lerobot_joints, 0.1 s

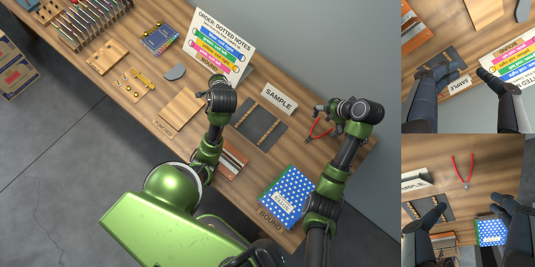R joints -18 49 77 36 -104 131, 672 29 178, 0 -2 -100, -13 -99 2, 80, tips 0 -49 146, 12 49 147, -12 48 147. L joints 16 22 139 -26 -110 -159, 489 391 228, 26 9 -96, 55 80 23, 29, tips 0 24 145, 12 -23 146, -12 -23 147. Torso joints 526. Base. Camera 22 69 1336, 26 23 -94, 66 -75 -1
{"right_j1.pos": -17.6, "right_j2.pos": 49.2, "right_j3.pos": 77.2, "right_j4.pos": 35.7, "right_j5.pos": -103.8, "right_j6.pos": 130.9, "right_grip.pos": 64, "right_thumb_x.pos": 0.0, "right_thumb_y.pos": -49.2, "right_thumb_z.pos": 145.7, "right_index_x.pos": 11.5, "right_index_y.pos": 48.6, "right_index_z.pos": 146.6, "right_middle_x.pos": -11.5, "right_middle_y.pos": 48.0, "right_middle_z.pos": 146.8, "left_j1.pos": 16.5, "left_j2.pos": 22.4, "left_j3.pos": 139.1, "left_j4.pos": -25.5, "left_j5.pos": -109.8, "left_j6.pos": -159.1, "left_grip.pos": 23, "left_thumb_x.pos": 0.0, "left_thumb_y.pos": 23.7, "left_thumb_z.pos": 145.5, "left_index_x.pos": 11.5, "left_index_y.pos": -22.7, "left_index_z.pos": 146.5, "left_middle_x.pos": -11.5, "left_middle_y.pos": -23.0, "left_middle_z.pos": 146.8, "t1.pos": 525.8, "forward.pos": 0.0, "left.pos": 0.0, "turn_left.pos": 0.0}

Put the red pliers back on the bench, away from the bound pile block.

{"right_j1.pos": -17.7, "right_j2.pos": 49.8, "right_j3.pos": 78.5, "right_j4.pos": 36.1, "right_j5.pos": -105.6, "right_j6.pos": 132.4, "right_grip.pos": 63, "right_thumb_x.pos": 0.0, "right_thumb_y.pos": -48.8, "right_thumb_z.pos": 145.8, "right_index_x.pos": 11.5, "right_index_y.pos": 48.7, "right_index_z.pos": 146.8, "right_middle_x.pos": -11.5, "right_middle_y.pos": 48.2, "right_middle_z.pos": 146.8, "left_j1.pos": 16.4, "left_j2.pos": 22.4, "left_j3.pos": 139.1, "left_j4.pos": -25.6, "left_j5.pos": -109.7, "left_j6.pos": -159.1, "left_grip.pos": 23, "left_thumb_x.pos": 0.0, "left_thumb_y.pos": 24.0, "left_thumb_z.pos": 145.5, "left_index_x.pos": 11.5, "left_index_y.pos": -22.7, "left_index_z.pos": 146.3, "left_middle_x.pos": -11.5, "left_middle_y.pos": -23.5, "left_middle_z.pos": 146.4, "t1.pos": 525.7, "forward.pos": 0.0, "left.pos": 0.1, "turn_left.pos": 0.0}
